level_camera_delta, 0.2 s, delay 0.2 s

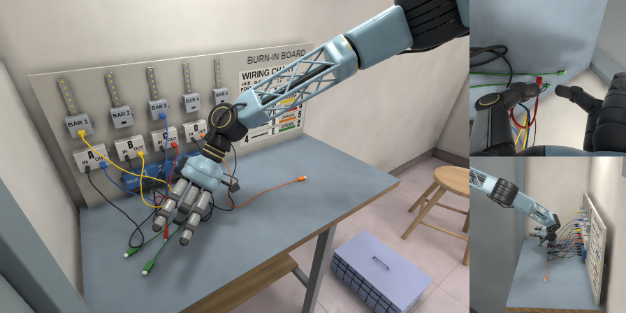R -156 443 432, -48 74 -47, 9 -49 -86, 25, tips 0 -25 158, 30 122 159, 0 23 160, -30 125 157. Camera 505, -2 51 86, 100 3 0

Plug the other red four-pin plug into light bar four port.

R492512505514502504501t500500500i500504496m500501500r500500500
